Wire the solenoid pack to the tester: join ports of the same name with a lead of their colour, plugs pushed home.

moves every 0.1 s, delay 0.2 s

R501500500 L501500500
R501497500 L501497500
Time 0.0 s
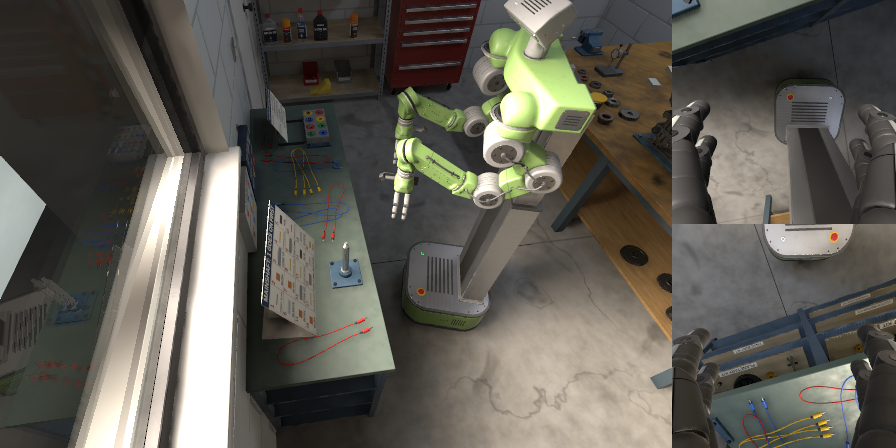C551 R569761561500600500483500402126t518426647i518574647m482574647r482426647e640726566 L560760486500600500517500598126t518574647i518426647m482426647r482574647e630726468

R501491500e500491500 L501491500e500491500
R501482500e500483500 L501482500e500483500
R501475500e500479500 L501475500e500479500
R501474500e500477500 L501474500e500477500
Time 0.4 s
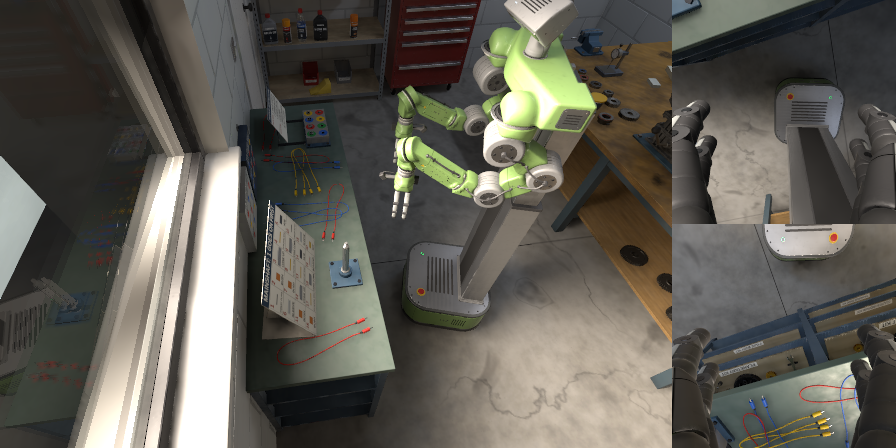C551 R569757561500600500483500402126t518426647i518574647m482574647r482426647e640722566 L560757487500600500517500599126t518574647i518426647m482426647r482574647e629722467

R501474500e500477500 L501474500e500477500
R500475500e500477500 L500475500e500477500
R500476500e500477500 L500476500e500477500
R501477500e500477500 L501477500e500477500
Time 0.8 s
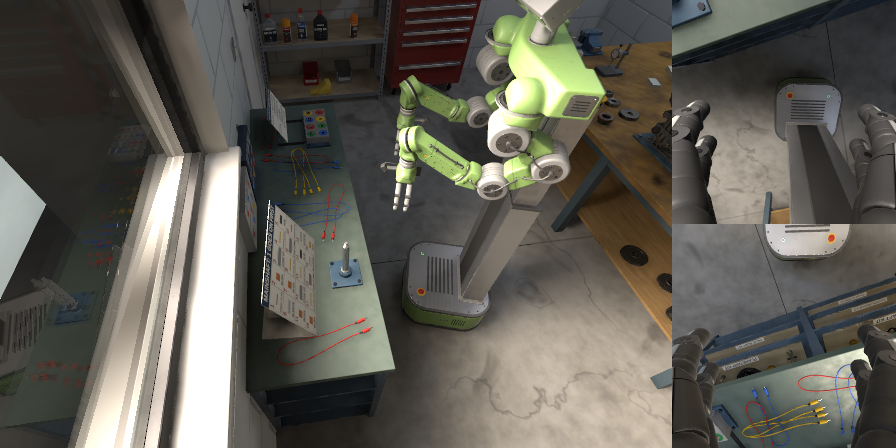C551 R569746561499600500483500402126t518426647i518574647m482574647r482426647e640712566 L560746487499600500517500599126t518574647i518426647m482426647r482574647e630712467

R501482500e500480500 L501482500e500480500
R501491500e500489500 L501490500e500489500
hold
hold
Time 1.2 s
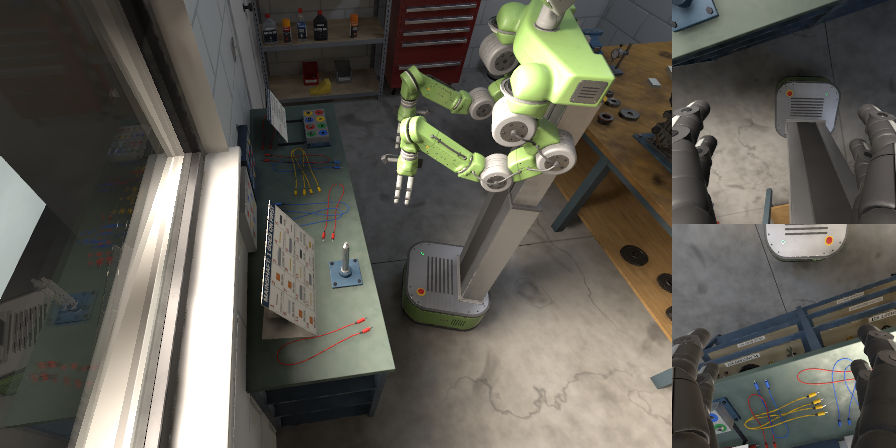C551 R569739561500600500483500402126t518426647i518574647m482574647r482426647e640704566 L560739487500600500517500598126t518574647i518426647m482426647r482574647e629704468

hold
hold
B502501501
B509503507
B520507517
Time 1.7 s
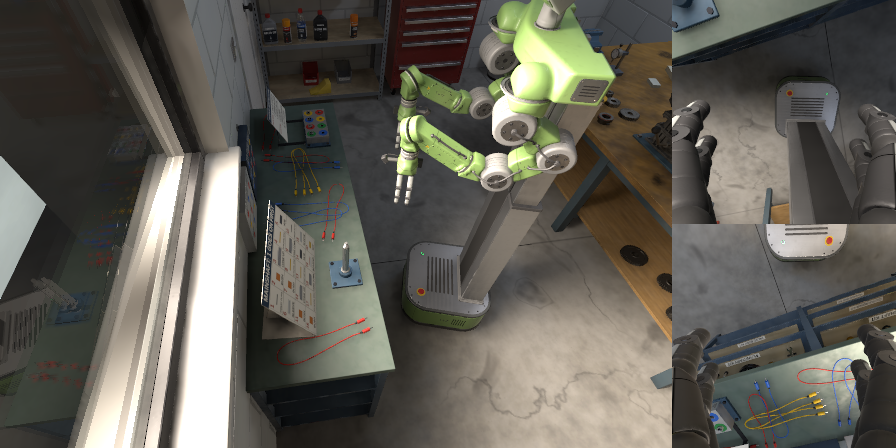C551 R568739561500600500483500401126t518426647i518574647m482574647r482426647e640704566 L560739486500600500517500599126t518574647i518426647m482426647r482574647e629704467

R498500499 B531512528
R494501498 B541517537
B549521543
L495502497 B555523548
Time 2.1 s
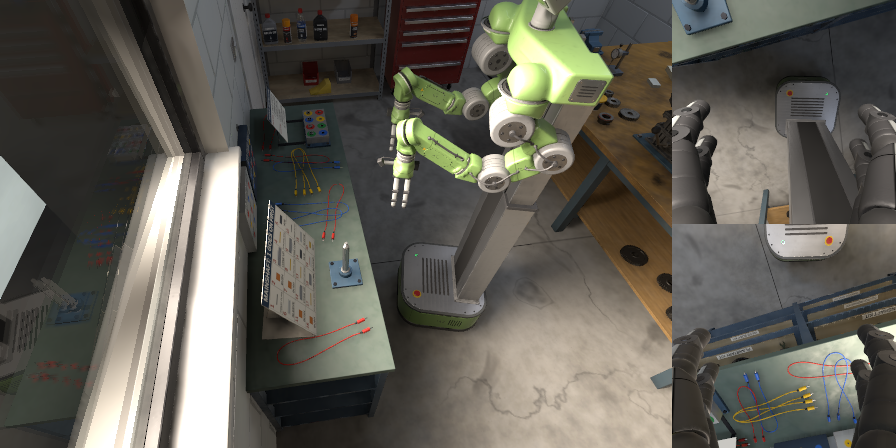C551 R555739553499600500490500401126t518426647i518574647m482574647r482426647e625705562 L552738478499600500510500599126t518574647i518426647m482426647r482574647e621704464

B556524549
B555523549
B551521545
B544518540
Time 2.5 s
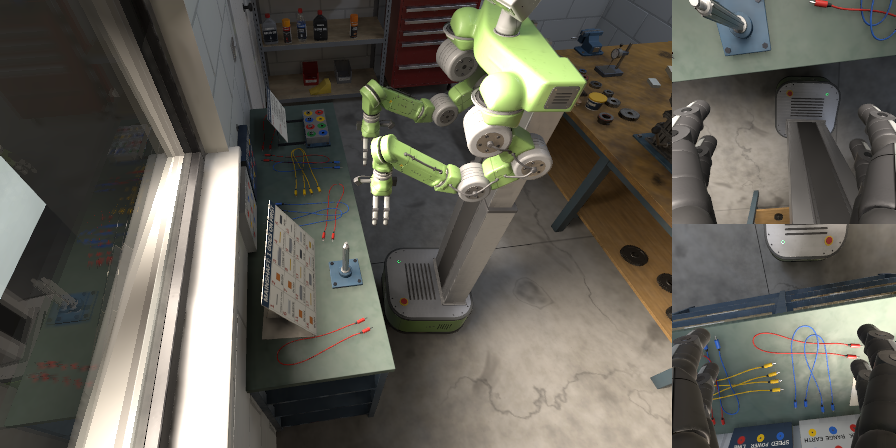C551 R524740532500600500503500400126t518426647i518574647m482574647r482426647e594704552 L532739457500600500496500600126t518574647i518426647m482426647r482574647e604704453

B535514532
B525510523
B514505512
hold
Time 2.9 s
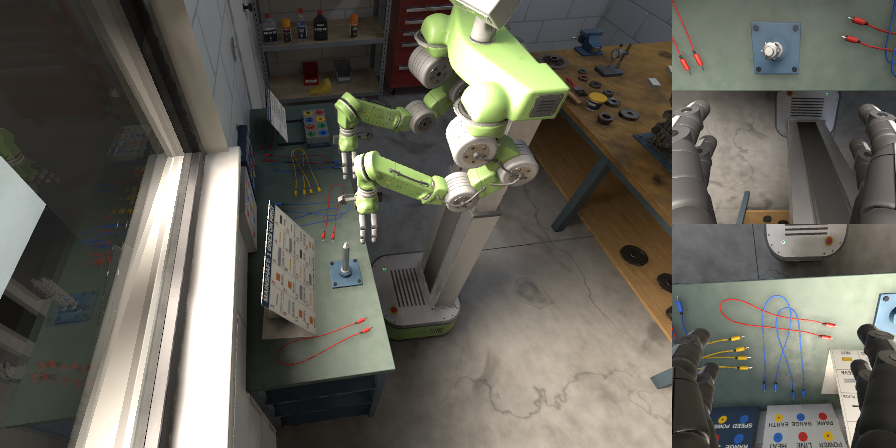C551 R507739516500600500513500401126t518426647i518574647m482574647r482426647e575704542 L522739442500600501487499599126t518574647i518426647m482426647r482574647e594704445

hold
hold
hold
hold
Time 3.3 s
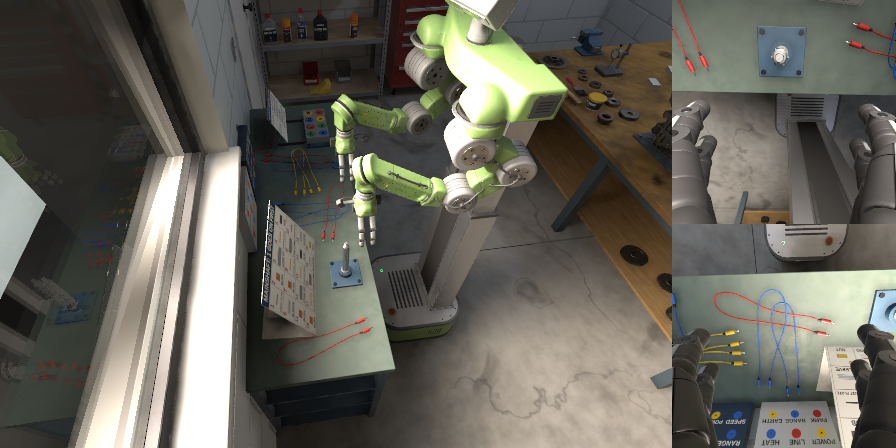C551 R507739516500600500514500401126t518426647i518574647m482574647r482426647e574704542 L522739442500600500486500599126t518574647i518426647m482426647r482574647e594704445

hold
hold
hold
hold
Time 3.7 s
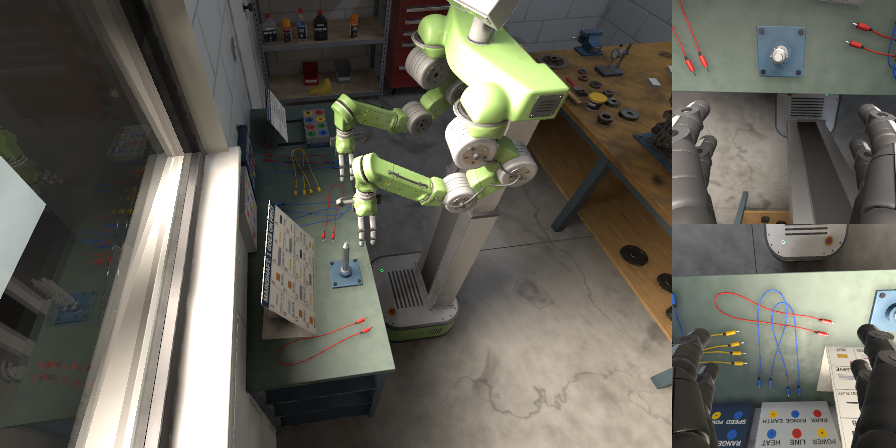C551 R506739515500600500514500401126t518426647i518574647m482574647r482426647e573704542 L521739441500600500486500599126t518574647i518426647m482426647r482574647e593704445

hold
hold
hold
hold
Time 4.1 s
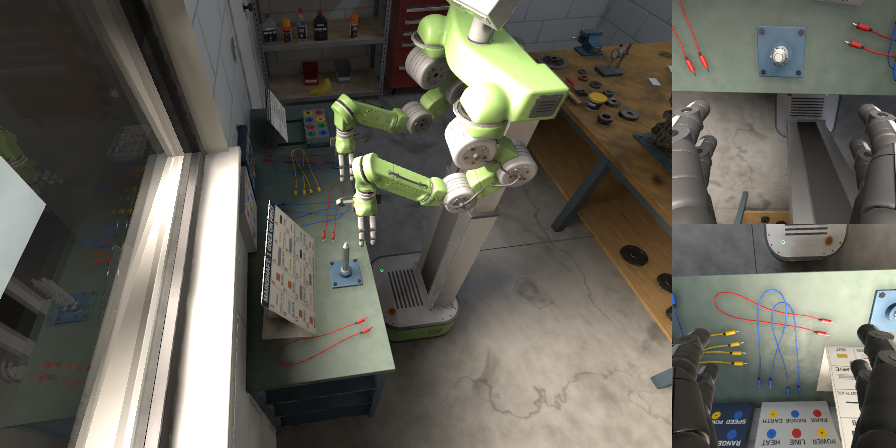C551 R507739515500600500514500401126t518426647i518574647m482574647r482426647e573704542 L522739442500600500486500599126t518574647i518426647m482426647r482574647e593704445

hold
hold
hold
hold
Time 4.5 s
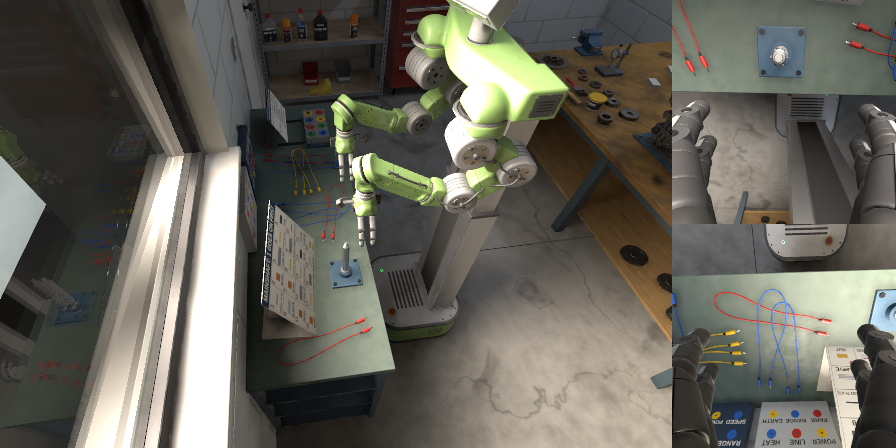C551 R507739515500600500514500401126t518426647i518574647m482574647r482426647e573704542 L522739441500600500486500599126t518574647i518426647m482426647r482574647e593704445

hold
L500500500t500499500i500501500m500501500r500499500
L495501499500497500500t500494500i500506500m500506500r500494500
L488501497500493501500t500489500i500512500m500512500r500488500
L476501494500487501500t500489500i500511500m500511500r500489500
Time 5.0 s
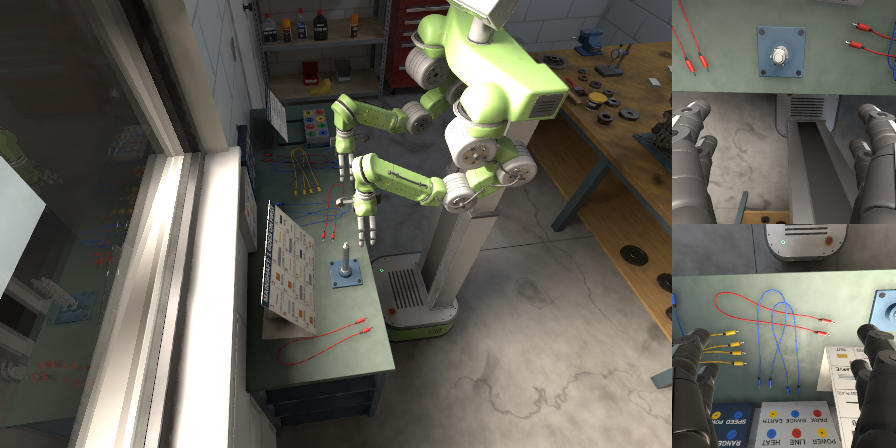C551 R507739515500600500514500401126t518426647i518574647m482574647r482426647e573704542 L521739441500600500485500599126t518572647i518428647m482428647r482572647e592705445

L465499492500482500500t500491500i500511500m500511500r500489500
L455497490500476500500t500494500i500511500m500511500r500489500
L449497489500473500500t500495500i500511500m500511500r500489500
L447498488500471501500t500495500i500511500m500511500r500489500
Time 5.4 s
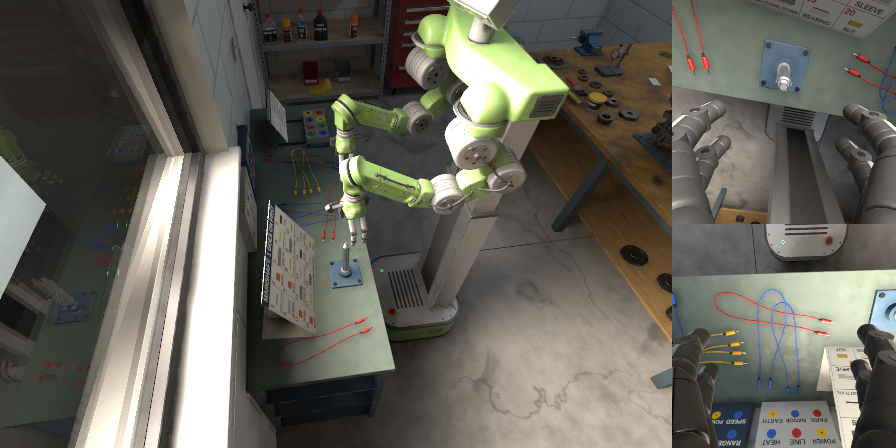C551 R507739515500600500514500401126t518426647i518574647m482574647r482426647e573704542 L508739438500600500461500592099t518558647i518444647m482444647r482556647e579705444

L447497488500471501500t500493499i500511496m500511496r500489496
L449495488500472501500t500492500i500511492m500511492r500489492e450493493
L450493488499473501500t500491500i500512486m500512486r500488486e453487493
L451492489499473502500t500491497i500512488m500512488r500488488e455484493
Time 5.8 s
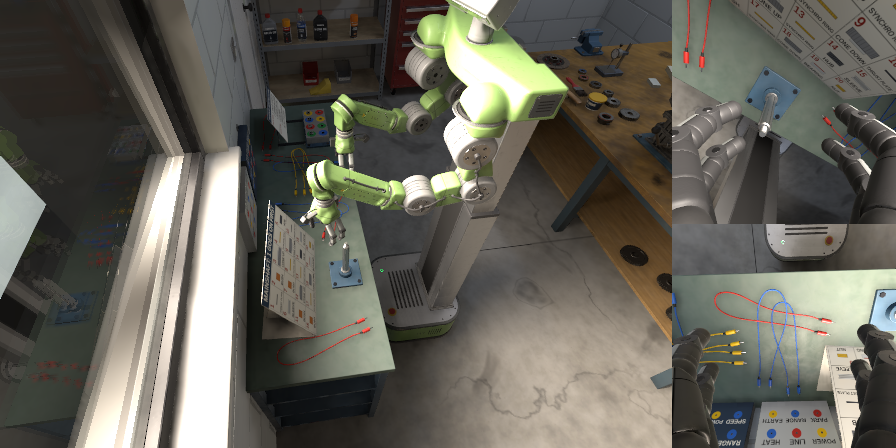C551 R506739515500600500514500401126t518426647i518574647m482574647r482426647e574704542 L486739433501600501428501570075t518550646i518459643m482459643r482541643e557702441

L452492489499473502500t500491492i500511492m500511492r500489492e456482493
L452492489500474502500t500491489i500509497m500509497r500491497e457482492
L453492489500474502500t500489488i500503499m500503499r500497499e456484492
L456493490500476502500t500490492i500503500m500503500r500497500
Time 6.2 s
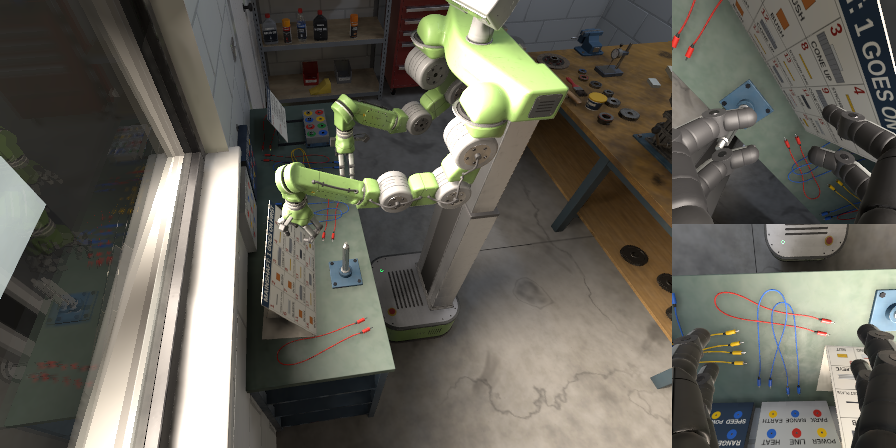C551 R507739515500600500514500401126t518426647i518574647m482574647r482426647e574704542 L465736428501600500408501539048t518537639i518473631m482473631r482527631e538694438

L461494491500479502500t500492496
L469496493500483502500t500494499
L475497495499485501500t500503502i500506498m500506498r500494498
L481498496499488501500t500498500i500501500m500501500r500499500
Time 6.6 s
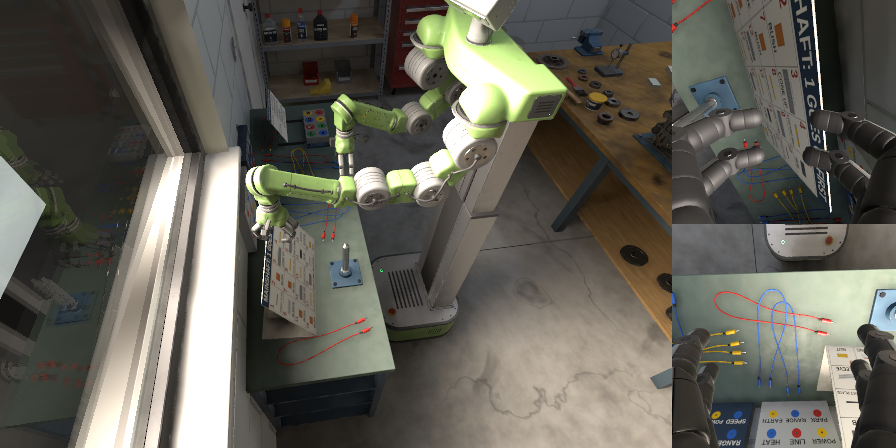C551 R506739515500600500514500401126t518426647i518574647m482574647r482426647e574705542 L449734424501600500400501509034t518526631i518476631m482476631r482524631e523688435

L485499497500491501500i500499500m500499500r500501500
L490500498500494501500
L494499499500496501500
hold
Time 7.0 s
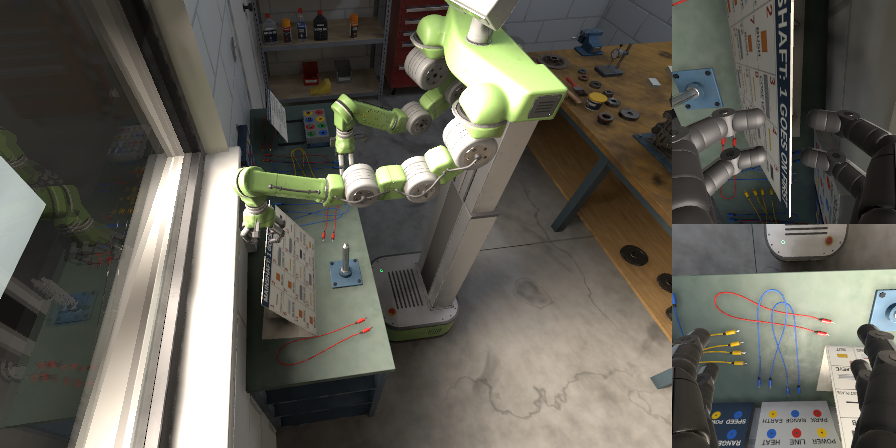C551 R507739515500600500514500401126t518426647i518574647m482574647r482426647e574705542 L442734423501600500400501496032t518524631i518477630m482477630r482523630e517684434

hold
hold
hold
hold
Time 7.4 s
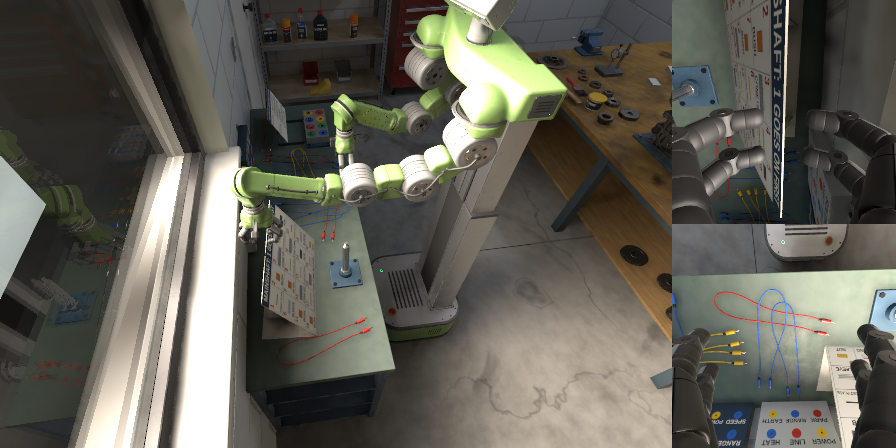C551 R507739515500600500514500401126t518426647i518574647m482574647r482426647e574705542 L441734423500600500400500494032t518524631i518476630m482476630r482524630e516684434

hold
L502499500
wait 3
L502502501
L502507501
L502513501
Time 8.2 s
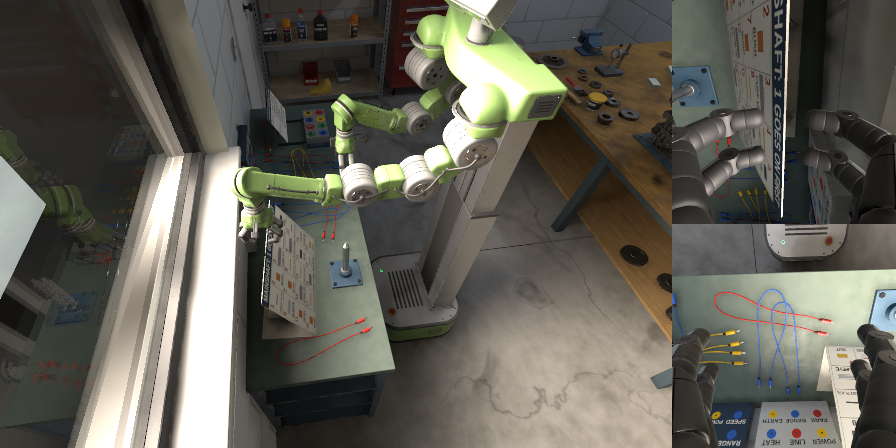C551 R507739515500600500514500401126t518426647i518574647m482574647r482426647e574705542 L441734423500600500400500494032t518524631i518476630m482476630r482524630e516685434

L502518500
L502521500500500501500
L503521500
L505518501
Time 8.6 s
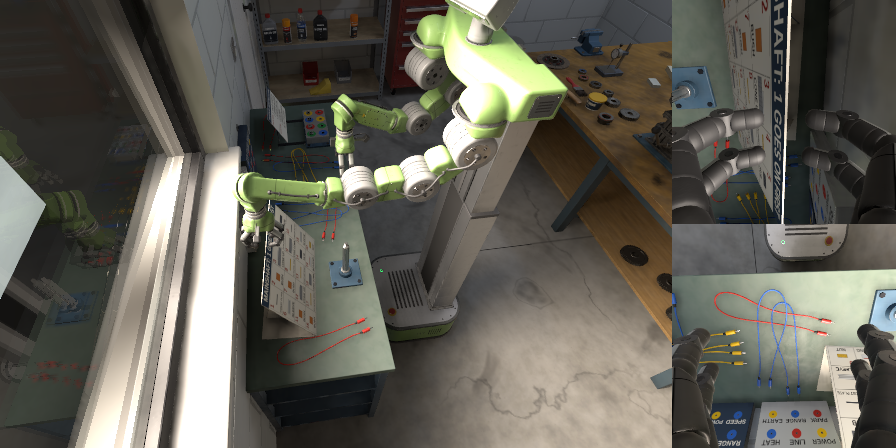C551 R507739515500600500514500401126t518426647i518574647m482574647r482426647e574705542 L441741423500600500400500494032t518524631i518476630m482476630r482524630e517689434

L507514501
L508512501
L508511501
L507510501
